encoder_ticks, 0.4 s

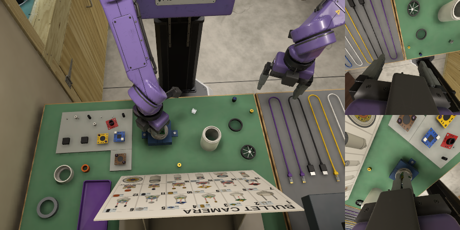R joints 137 -7 14 98 5 -46 76, 508 -126 81, 0 0 -100, -70 -71 0, 8. L joints 145 52 35 119 -42 -84 48, 440 252 174, 0 0 -100, -39 -92 0, 94. Torso joints 766. Base. Camera 833 -86 796, -46 3 -89, 6 100 0
3605,1966,2204,3159,2109,1530,2914,8,3693,2643,2444,3397,1571,1096,2595,94,766,0,0,2048

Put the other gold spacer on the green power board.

3586,1961,2199,3154,2104,1548,2909,7,3693,2643,2444,3396,1571,1096,2595,94,766,0,0,2048
